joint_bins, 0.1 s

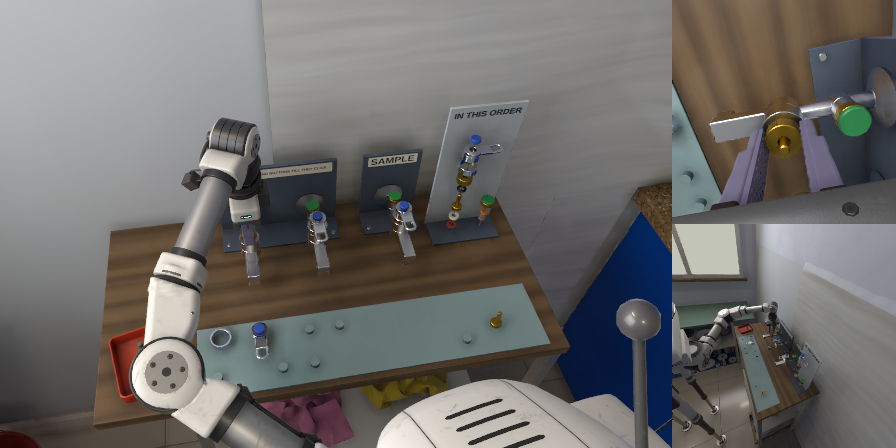R joints -50 106 76 81 76 106 63, 789 70 109, 0 0 -100, 99 -14 0, 28. Torso joints 622. Base. Camera 115 164 924, 60 -24 -76, -34 -94 3

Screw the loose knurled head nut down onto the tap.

128 127 127 127 129 129 170 0 128 128 128 128
